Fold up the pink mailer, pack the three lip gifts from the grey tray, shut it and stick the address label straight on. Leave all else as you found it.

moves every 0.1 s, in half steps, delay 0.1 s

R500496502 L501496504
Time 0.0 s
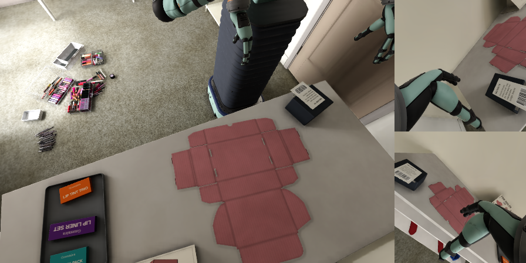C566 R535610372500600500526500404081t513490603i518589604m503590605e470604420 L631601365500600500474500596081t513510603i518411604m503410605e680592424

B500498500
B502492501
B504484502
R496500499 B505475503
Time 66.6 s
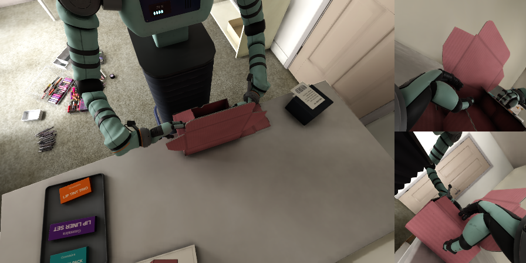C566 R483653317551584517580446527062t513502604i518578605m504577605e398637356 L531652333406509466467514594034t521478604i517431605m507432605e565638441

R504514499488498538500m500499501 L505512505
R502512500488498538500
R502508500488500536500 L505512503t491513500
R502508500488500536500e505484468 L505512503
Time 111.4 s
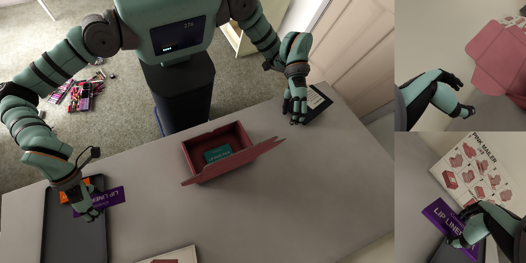C566 R432641259500600500531500405042t513511604i518566605m503566605e368612327 L569619316501584446499554584048t513491604i518430606m503430605e590649405

R594492552500494498500e538512462
R597492553501494498500e544516459
R595492554e553514455
R595492554500494500500e561518453
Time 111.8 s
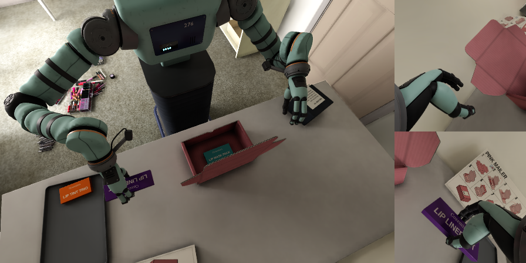C566 R453640271500600500535500406042t513511604i518566605m503566605e377615318 L569619316501584446499554584048t513491604i518430606m503430605e590649405

R594492552500494500500
R596494549502496500500
R596494549501496498500
R597494547
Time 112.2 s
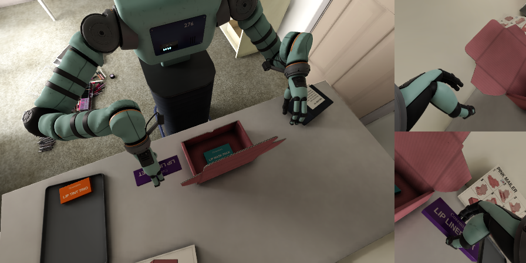C566 R474639282500600500538500407042t513511604i518566605m503566605e394617308 L569619316501584446499554584048t513491604i518430606m503430605e590649405

R596496543
R598496542e604504469
R598496542e607504477
R598498541e605500483
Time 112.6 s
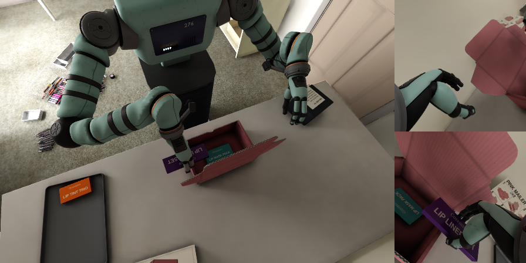C566 R496639291500600500538500408042t513511604i518566605m503566605e416617301 L569619316501584446499554584048t513491604i518430606m503430605e590649405

R594504539e601500493
R584514535e589510504
R572532528
R552550521
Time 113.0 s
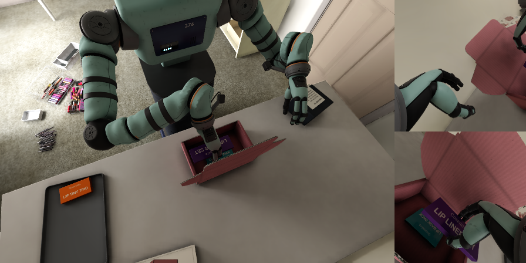C566 R515644298499600500538500408042t513511604i518566605m503566605e436618301 L569619316501584446499554584048t513491604i518430606m503430605e590649405

R529564512
R512566505
R502558501
R498542500
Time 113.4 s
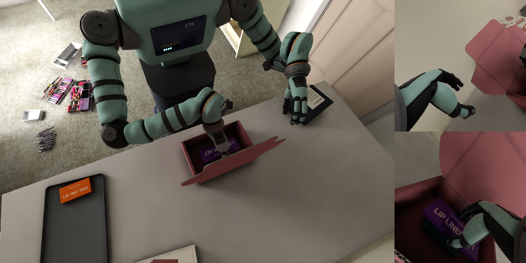C566 R520658300500600500538500408042t513511604i518566605m503566605e439627305 L569619316501584446499554584048t513491604i518430606m503430605e590649405

R496526501
R497514503
hold
hold
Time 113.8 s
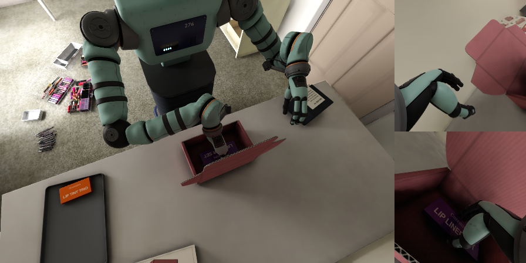C566 R520662300500600500538500408042t513511604i518566605m503566605e438629306 L569619316501584446499554584048t513491604i518430606m503430605e590649405

hold
hold
hold
R494496499
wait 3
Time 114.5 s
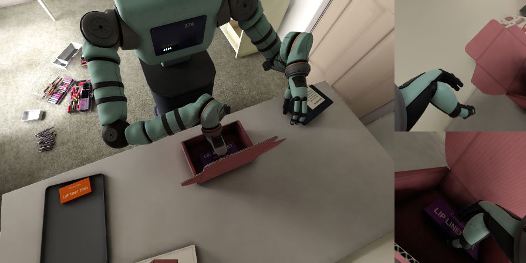C566 R519662300500600500538500408043t513511604i518566605m503566605e437629306 L569619316501584446499554584048t513491604i518430606m503430605e590649405

Rt501508499i500495499m500497499
Rt500501500i500499500m500499500
Rt500499500i500501500m500501500
Rt500499500i500502500m500502500
Rt500499500i500502500m500503500
Rt500498500i500503500m500503500
Rt500493500i500508500m500507500
Rt500492500i500509500m500509500
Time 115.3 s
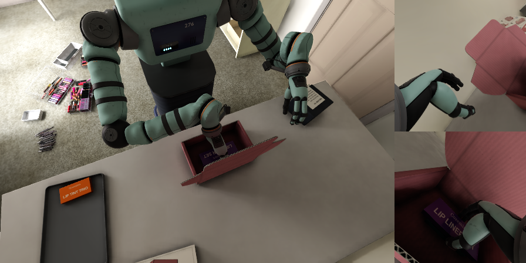C566 R519662300500600500538500408051t513507605i518571605m503571605e437629306 L569619316501584446499554584048t513491604i518430606m503430605e590649405

Rm500507500
hold
hold
hold
R499490502
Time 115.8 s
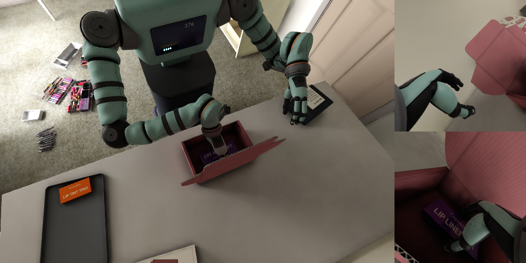C566 R519662300500600500538500408064t513501605i518577605m503578605e437629306 L569619316501584446499554584048t513491604i518430606m503430605e590649405

R499478502
R496462501
R492442500
R480430494
